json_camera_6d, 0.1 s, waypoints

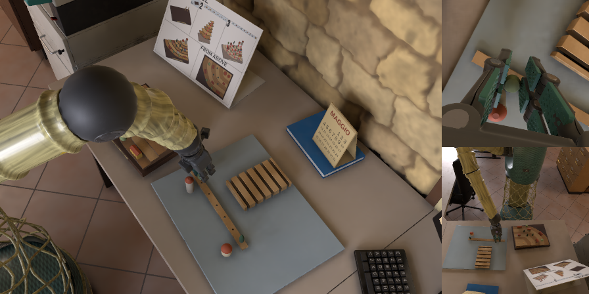R -51 72 1365, 19 42 89, 72 56 -42, 21. Base. Camera 1217, 0 -59 -81
{"arm": {"position": [-0.051, 0.072, 1.365], "rotation": [0.670, -0.716, 0.196, 0.718, 0.558, -0.416], "gripper": 0.021}, "base": [0.000, 0.000, 0.000]}

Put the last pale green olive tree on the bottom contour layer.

{"arm": {"position": [-0.057, 0.061, 1.360], "rotation": [0.671, -0.715, 0.195, 0.717, 0.558, -0.417], "gripper": 0.000}, "base": [0.000, 0.000, -0.001]}
